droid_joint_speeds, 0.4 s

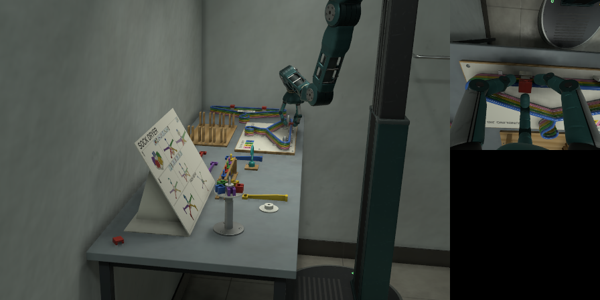R joints 61 14 92 -32 -82 -124, 234 -392 900, 2 0 -100, 48 88 1, 38, tips 0 -27 152, 24 14 152, -24 14 152. Torso joints 783. Base. Camera 278 2037 1528, 10 -95 -30, -99 -11 1

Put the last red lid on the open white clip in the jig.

[0.00, 0.04, 0.27, 0.02, -0.27, -0.15, 0.79, 0.000, 0.009, 0.000, -0.007, -0.006, 0.000, 0.011, -0.005, 0.000, 0.000, 0.000, 0.000, 0.000]
